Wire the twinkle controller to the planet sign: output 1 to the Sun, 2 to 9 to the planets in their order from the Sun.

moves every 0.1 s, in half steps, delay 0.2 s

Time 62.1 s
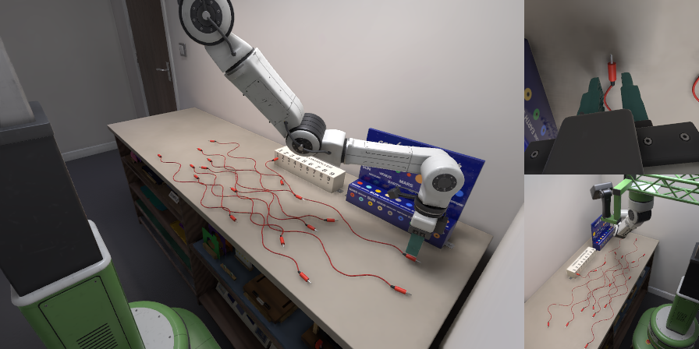C530 R604635387500600500435500424025e531567428

hold
hold
hold
R500514500494498496500
R500528500491498493500
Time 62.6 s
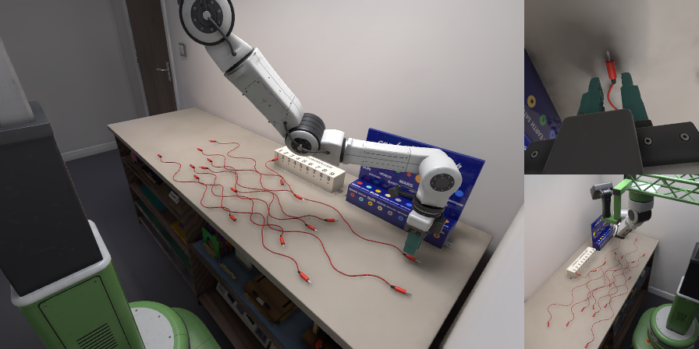C530 R603635388500600500429500430025e531568429

R498534501493500494500
R498528501
R500516500
hold
hold
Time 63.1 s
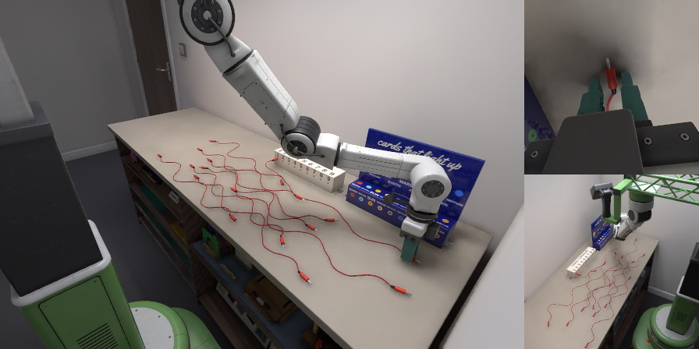C530 R603641388503600496429499429025e528570430

R500500500500498500475
hold
hold
hold
hold
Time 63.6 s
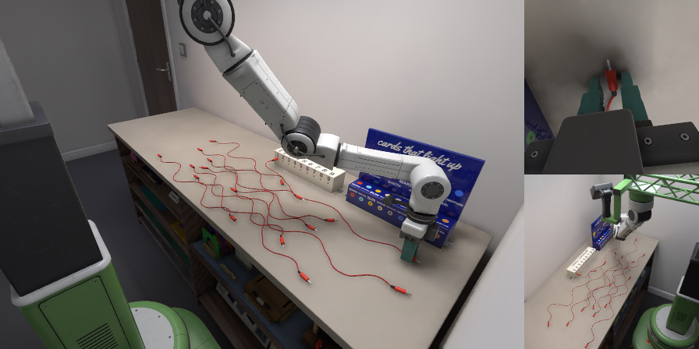C530 R603642388504600496430500429019e528570429

hold
hold
hold
R500480500
R498460501502494499500
R497450503502482499500
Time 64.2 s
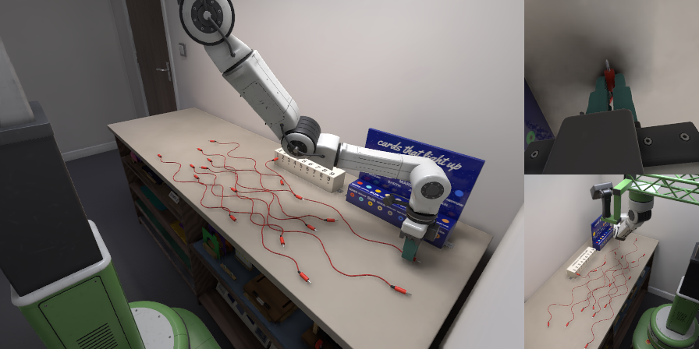C530 R603642388504600496430499429010e528570430

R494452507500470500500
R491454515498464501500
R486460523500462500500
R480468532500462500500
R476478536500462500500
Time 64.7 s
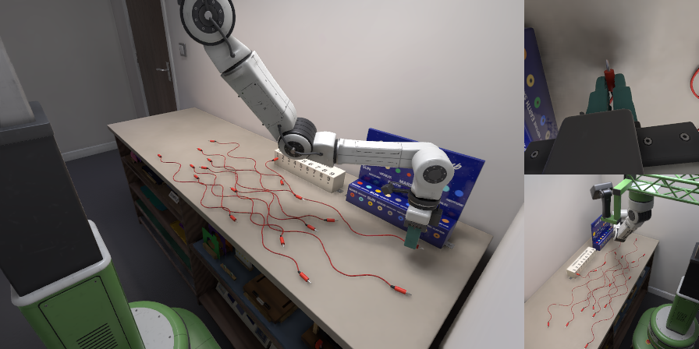C530 R602630389505600497444500417010e526572431

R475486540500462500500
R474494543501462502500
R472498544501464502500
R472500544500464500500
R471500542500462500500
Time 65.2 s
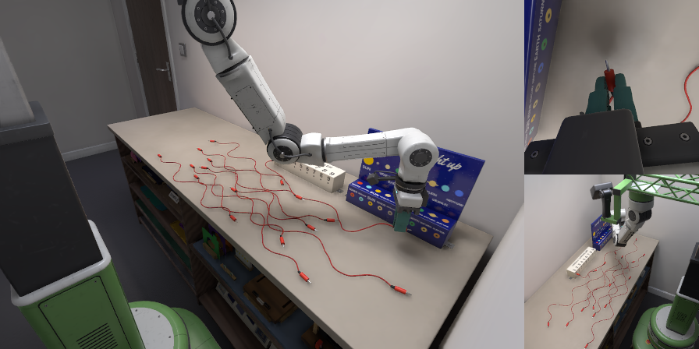C530 R596625400506600499479500402011e515578435

R472500544500462500500
R471500542500464500500
R472500544501462502500
R472500544501462502500
R475500545502462499500
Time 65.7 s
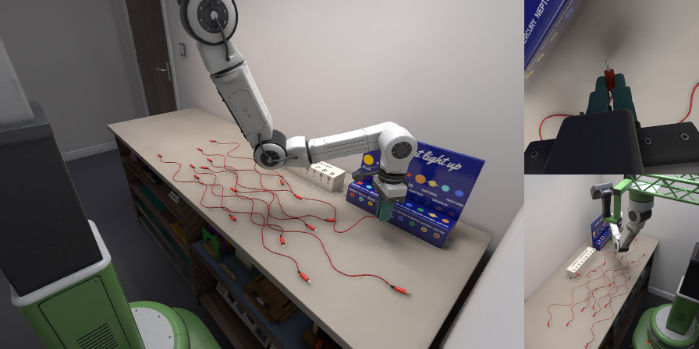C530 R588625412506600500513499401010e505583435

R475504545502464499500
R477506546500464500500
R484510545500462500500
R490516545500462500500
R498524544501466502500
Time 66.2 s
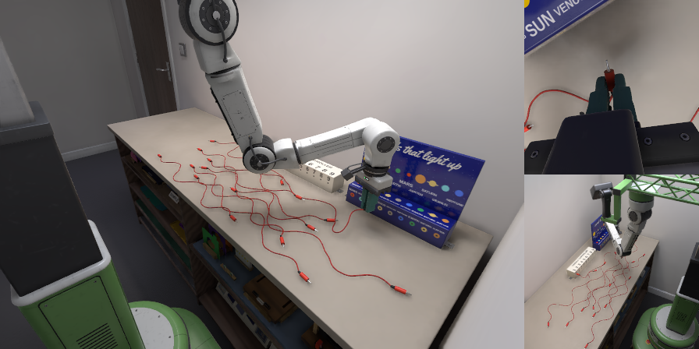C530 R583626422505600502543500410010e498585435

R504528542500472500500
R510526535502484499500
R510520526
R510510513500500500500
hold
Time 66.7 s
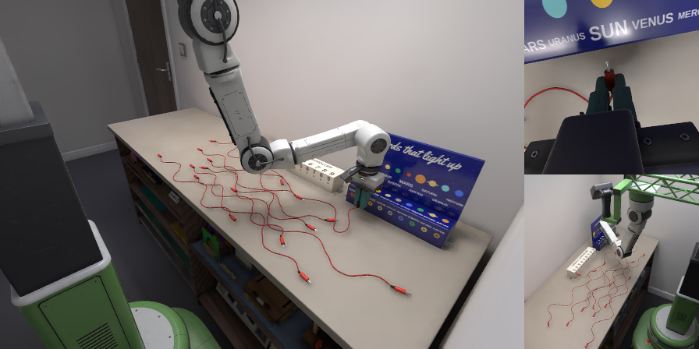C530 R582632433504600504565500424010e497586436

R499500498
hold
hold
hold
R504500494
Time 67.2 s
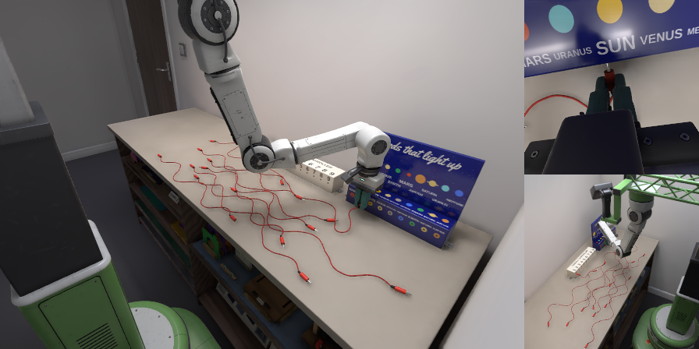C530 R584633435504600504566500424010e497585437

R511500489
R513498490
R513498495
R511498500
R508500503
R507500508
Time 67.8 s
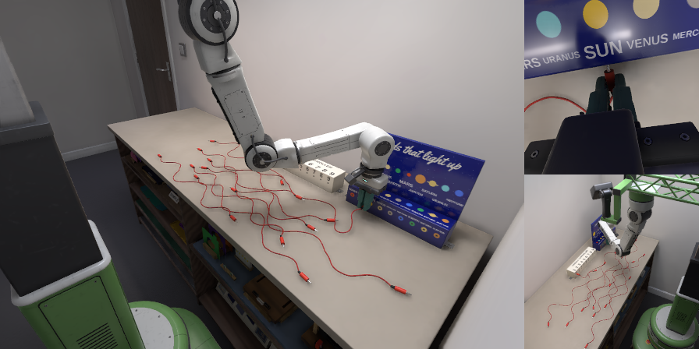C530 R586633433504600504565500424010e501584437

R510500509
R507498508501500497500
hold
hold
R513496512503500497500
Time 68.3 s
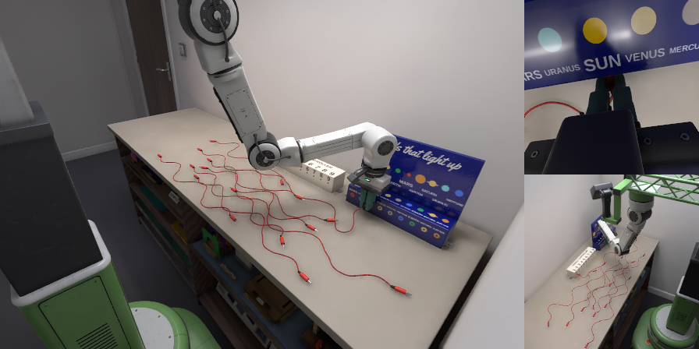C530 R588634434504600504565500424010e502584438

R526494522507500495500
R527494524506500493500
R523492521
R526492522
R526492522507498491500
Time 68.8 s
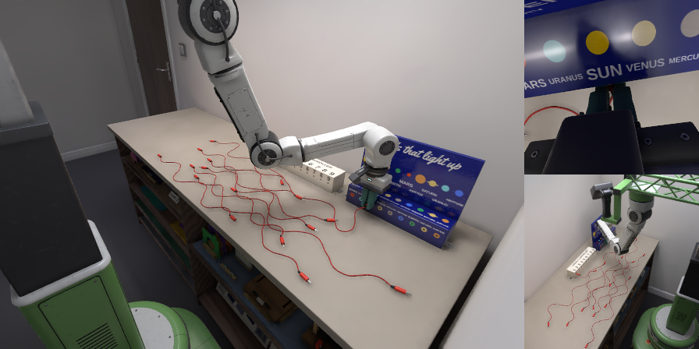C530 R589634436504600504565501424010e504583439

hold
hold
R513496510503500492500
R500500500499500496500
R497500499
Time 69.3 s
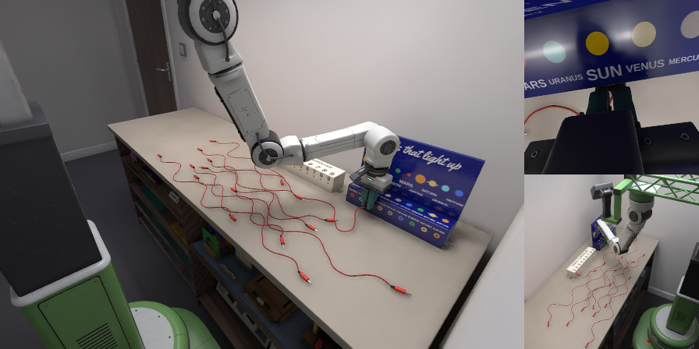C530 R590634436503600504565501424010e504583439

R497500499
hold
hold
R497500499501500502515
hold
hold
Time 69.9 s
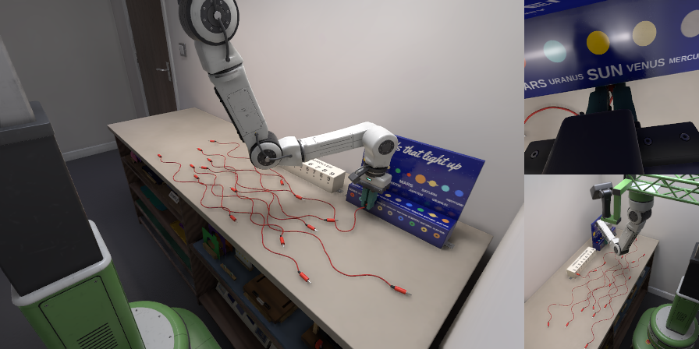C530 R589634436505600503565500424010e503583439

hold
hold
hold
hold
hold
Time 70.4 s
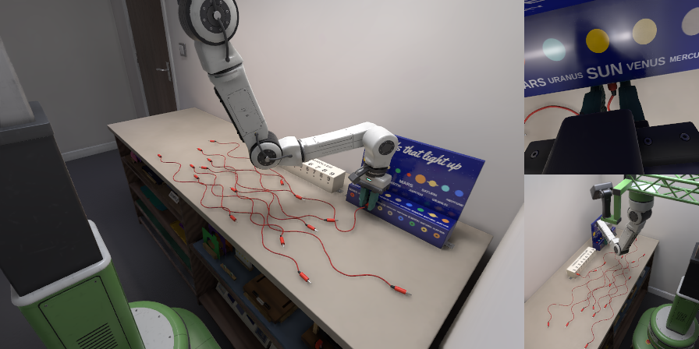C530 R589634436504600504565500424025e503583438

hold
R493490494
R487480488
R479472480
R476468477
R477470479
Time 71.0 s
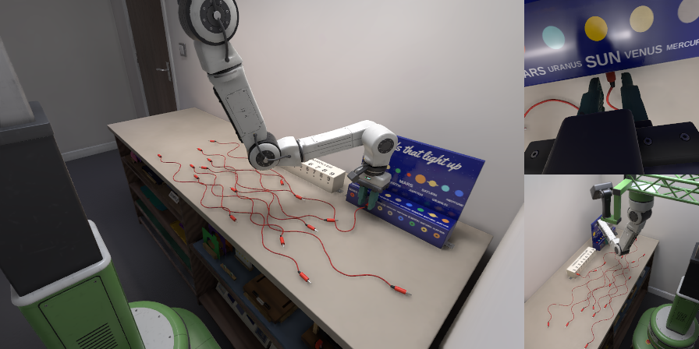C530 R587631434504600504565500424025e502584438

R483478485
R493488492
hold
hold
hold
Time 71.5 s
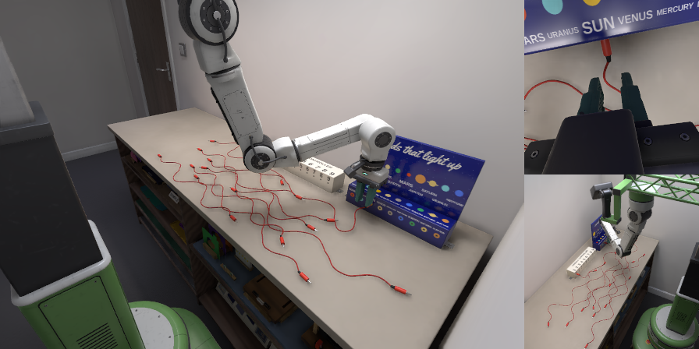C530 R583626430504600504565500424025e499585436

B500503500
B500513500
B500526500
B499538501
B499545501
B500548500
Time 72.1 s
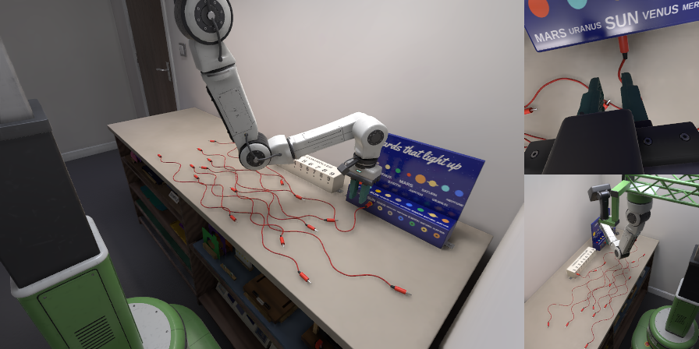C530 R578626436504600504565500424025e495585440

B500547500
B499541501
B499532501
R499500498 B500519500
hold
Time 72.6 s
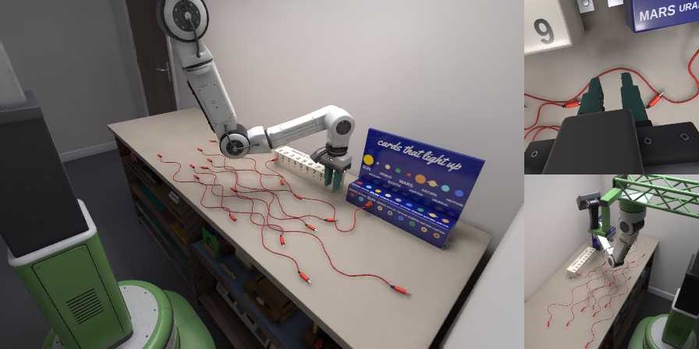C530 R561626456504600504565500424025e477585462

hold
hold
hold
hold
hold
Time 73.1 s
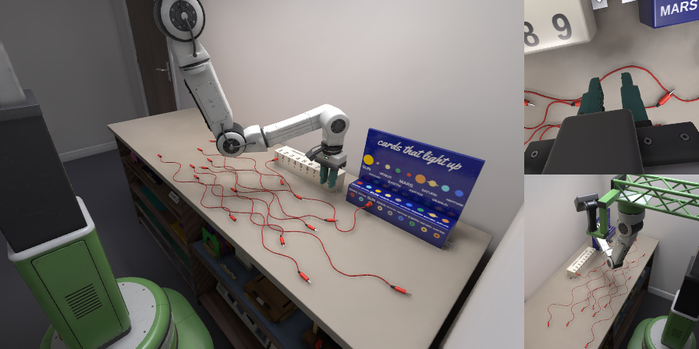C530 R560626457504600504565500424025e475585463

R484500515500492500500
R468500534500484500500
R448500558498474501500
R433498574498466501500
R423498583500462500500
R421500583500462500500
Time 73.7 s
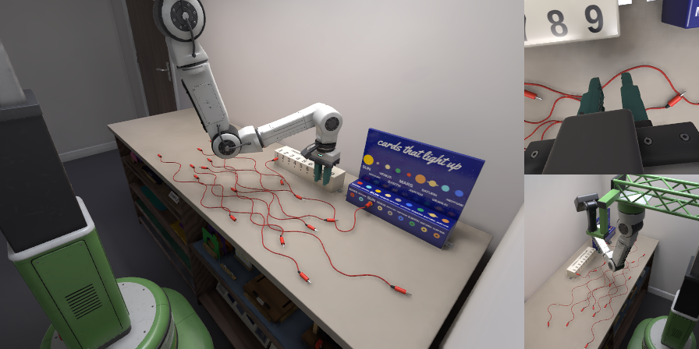C530 R552626466503600503575500434025e466587461

R421500583501462502500
R422500585501460502500
R422500585500460500500
R420500586498462501500
R421500583498462501500
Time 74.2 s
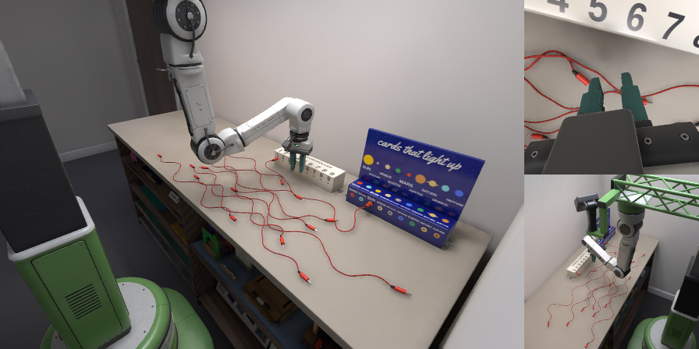C530 R532626488502600504593500465025e454589457

R421500583501462502500
R421500583501462502500
R422500585498462501500
R422500585498462501500
R422500585500462500500
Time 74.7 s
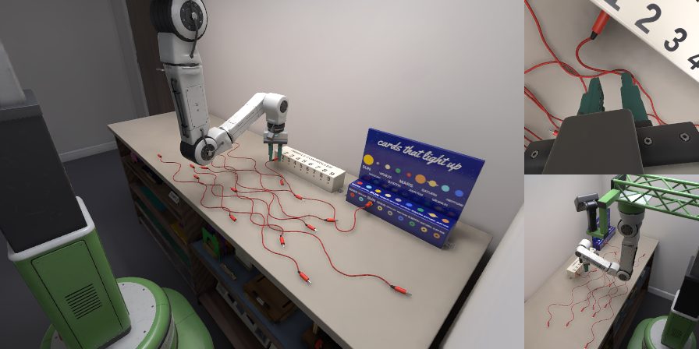C530 R511626511500600503600500499025e449590456

R421500583500460500500
R422498585500460500500
R422498585501462502500
R422498585501462502500
R421500583500462500500
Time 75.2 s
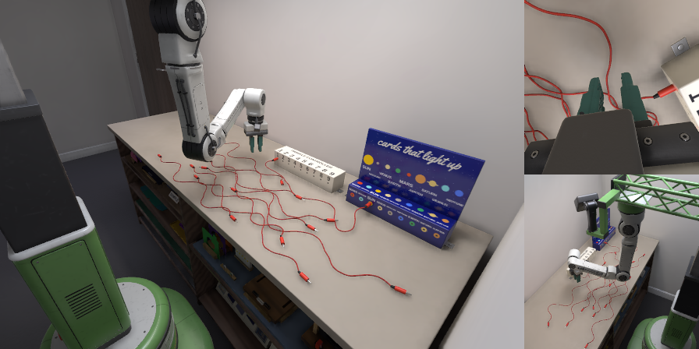C530 R491626533500600502594500534025e451589462

R421500583500462500500
R421500583500462500500
R422498585500462500500
R422498585500460500500
R422498585500460500500
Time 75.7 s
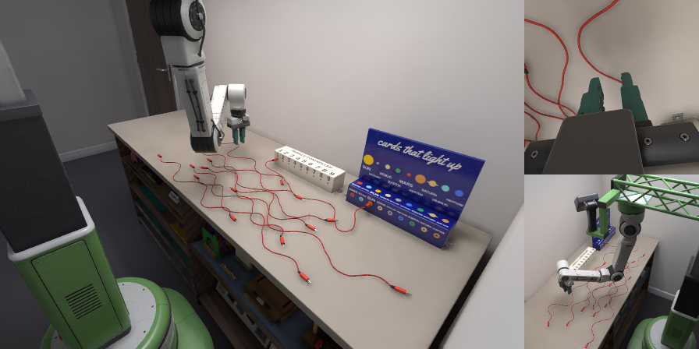C530 R472626553499600501579500561025e453587473

R421498583500462500500
R422498585502462499500
R422500585502462499500
R423504583500462500500
R432516573500464500500
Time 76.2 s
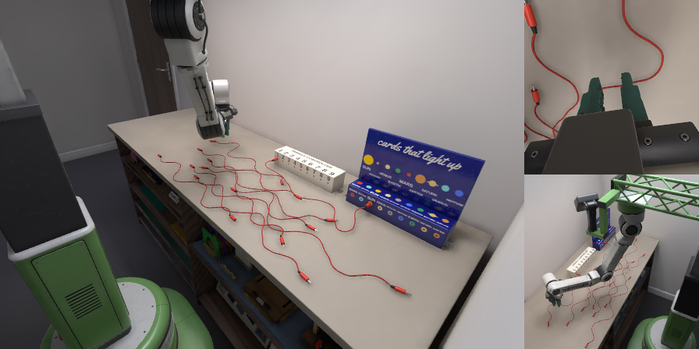C530 R450626578500600500550500587025e454579497

R445530561501468502500
R465540536501476502500
R486538514503484501500
R498526501503492501500
hold
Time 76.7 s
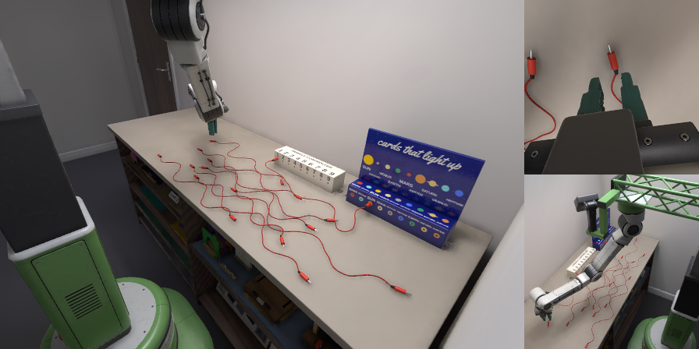C530 R436632593500600499524501597025e450570510

R500502500500500500500
hold
hold
R501516502500498500500
R501532504500496500500
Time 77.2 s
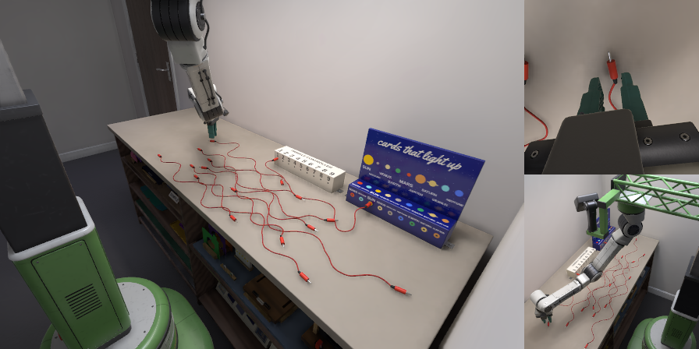C530 R436635593500600500522500598025e450571510

R501536502
R501528502
R500516500
hold
R500500500
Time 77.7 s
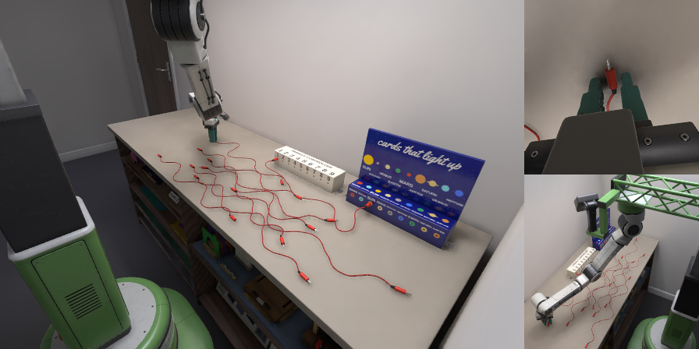C530 R436642594500600500520500598025e450570511

R500500500500500500475
hold
R500498500
hold
hold
hold
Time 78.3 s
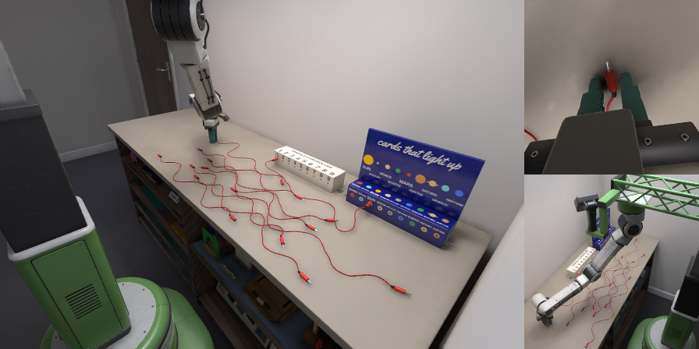C530 R436642594500600500520500598018e449569511

hold
hold
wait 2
R500478500502502499500
R501456497502504499500
R507440491500516500500
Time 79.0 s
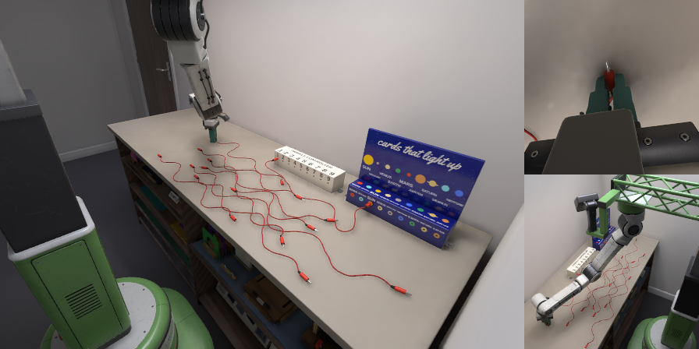C530 R436641594500600500520500598010e450570511

R515436483498530501500
R527446470498538501500
R537460457500538500500
R544480448500538500500
R544492443497538499500
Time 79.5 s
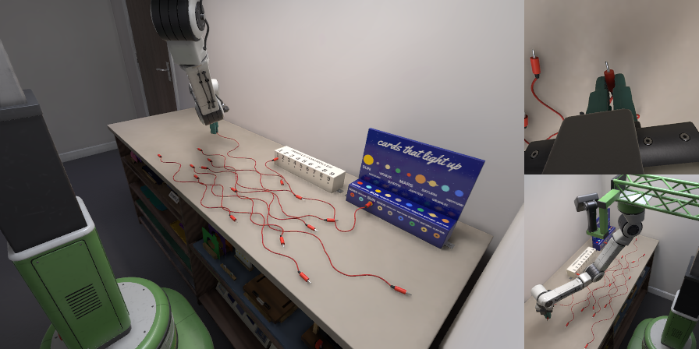C530 R441627588500600501544499590010e452575504

R548500442497540499500
R549500444500540500500
R549500444500538500500
R547500445500538500500
R547500445500538500500
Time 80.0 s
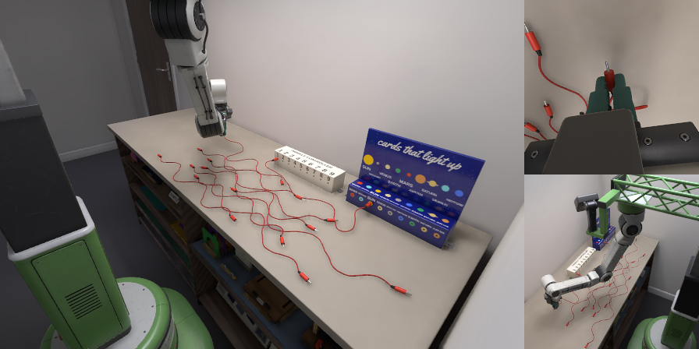C530 R452626575500600501570499571010e453581492

R548500442498538501500
R549500444497538499500
R547500445499540498500
R547500445500540500500
R548500442500538500500
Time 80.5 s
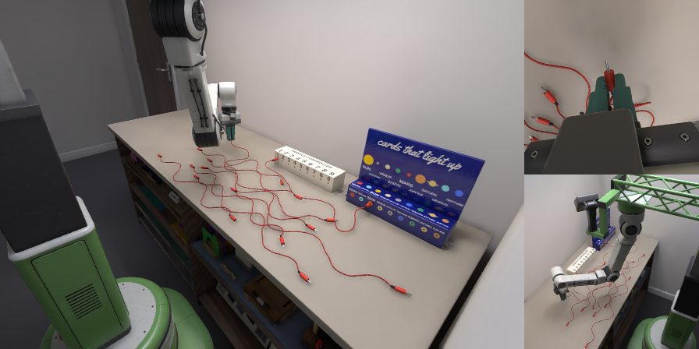C530 R465626560500600500590500543010e453586479

R549498444500538500500
R547500445500538500500
R547500445498538501500
R546500443497538499500
R548498442499540498500
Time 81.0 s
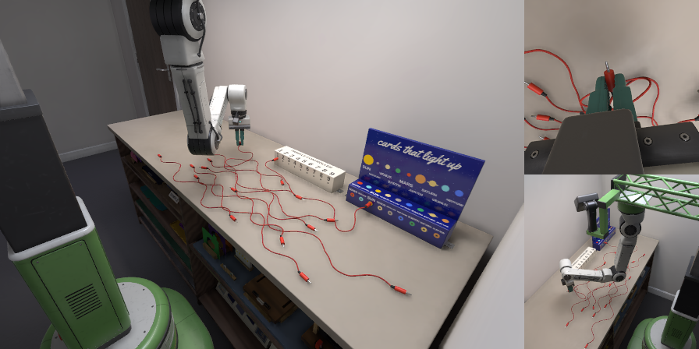C530 R477626545500600501600500508010e451588468

R547500445500540500500
R549500444500538500500
R547500445500538500500
R547498445500538500500
R549500444500538500500
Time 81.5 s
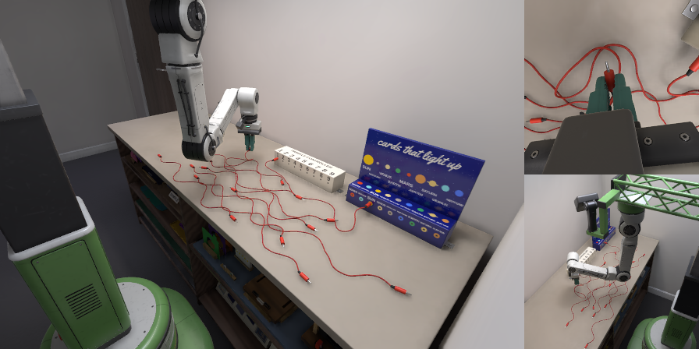C530 R489626530500600500596500473010e449589460

R549500444500538500500
R549502444499540498500
R551506449499540498500
R554512457500538500500
R558524472500532500500
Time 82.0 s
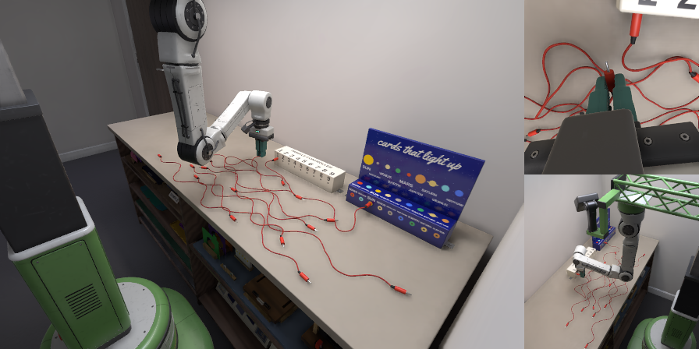C530 R502626515501600500581500441010e448590454

R556532488500524500500
R544532502500514500500
R531524507
R515512505
hold
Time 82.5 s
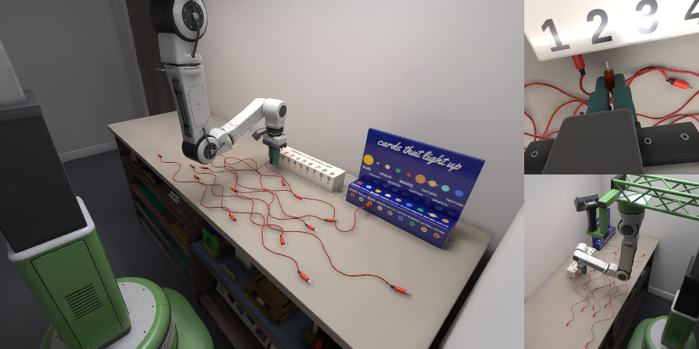C530 R515633511500600500566500425010e451590457

R500500500
hold
hold
R504498505
R508500510
R510500509
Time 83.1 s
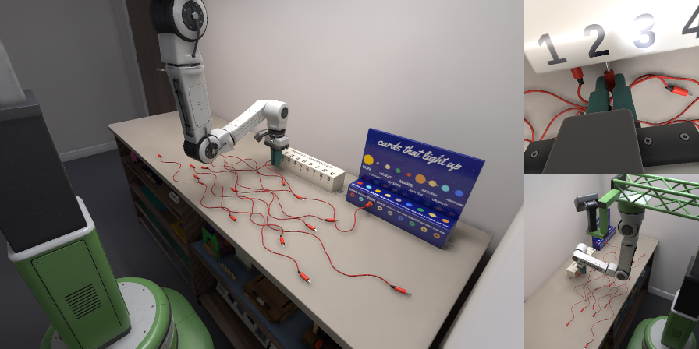C530 R516634511500600500566500425010e452590458

R509500507
R509498507
R510500509499500498500
hold
hold
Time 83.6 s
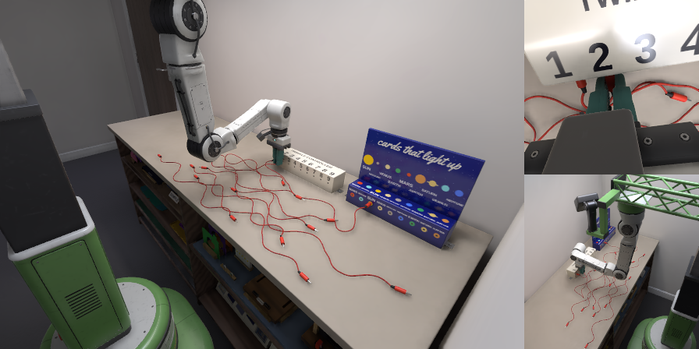C530 R519634513500600500566500425010e454589461

R501498504
hold
R503498503502500499500
hold
hold
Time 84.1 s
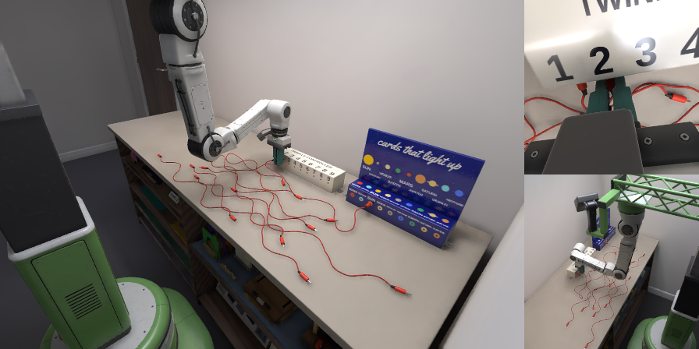C530 R519634513500600500566499425010e454589461

hold
R513496512503500497500
R523496521506500493500
R527494524506500493500
R527494524508500493500
hold
